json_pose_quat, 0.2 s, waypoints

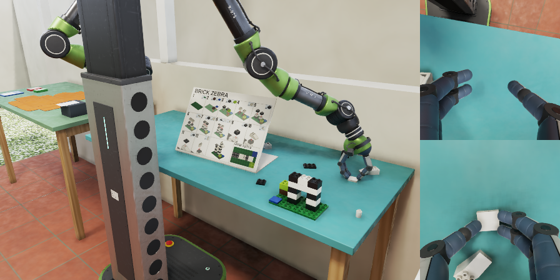R 433 -617 20, 0 0 -100, -16 99 0, 21, tips 0 -20 145, 12 19 146, -12 17 146. L 131 270 153, -1 0 -100, -8 100 0, 50, tips 0 34 145, 12 -33 146, -12 -33 146. Base. Camera -718 -1000 581, 68 65 -35, 68 -73 -2
{"right": {"position": [0.433, -0.617, 0.020], "rotation": [0.000, -0.080, 0.997, -0.001], "gripper": 0.021, "thumb": [0.000, -0.020, 0.145], "index": [0.012, 0.019, 0.146], "middle": [-0.012, 0.017, 0.146]}, "left": {"position": [0.131, 0.270, 0.153], "rotation": [0.003, 0.038, -0.999, -0.001], "gripper": 0.050, "thumb": [0.000, 0.034, 0.145], "index": [0.012, -0.033, 0.146], "middle": [-0.012, -0.033, 0.146]}, "base": [0.000, 0.000, 0.000]}

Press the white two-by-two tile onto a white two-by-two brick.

{"right": {"position": [0.432, -0.617, 0.020], "rotation": [0.000, -0.079, 0.997, -0.001], "gripper": 0.014, "thumb": [0.000, -0.016, 0.145], "index": [0.012, 0.015, 0.147], "middle": [-0.012, 0.012, 0.147]}, "left": {"position": [0.131, 0.269, 0.153], "index": [0.012, -0.033, 0.147], "middle": [-0.012, -0.033, 0.147]}}
